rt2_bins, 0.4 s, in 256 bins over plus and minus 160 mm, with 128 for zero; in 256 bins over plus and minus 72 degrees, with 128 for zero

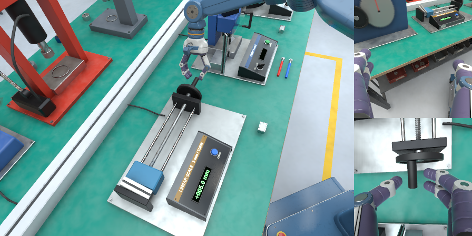R 430 -675 137, 19 30 -93, 70 -71 -9, 34, tips 0 -26 145, 12 25 147, -12 25 147. L 623 328 223, 30 -87 -40, -95 -29 -8, 126, tips 0 75 145, 12 -74 147, -12 -74 147. Camera 663 -58 772, -13 -57 -81, -94 34 -9

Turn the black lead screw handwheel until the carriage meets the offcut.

0 126 123 186 128 128 128 186 128 128 128 128 128 128 128 128 128 128 128 128 128 128 128 0 128 128 128 128 128 128 128 128 128
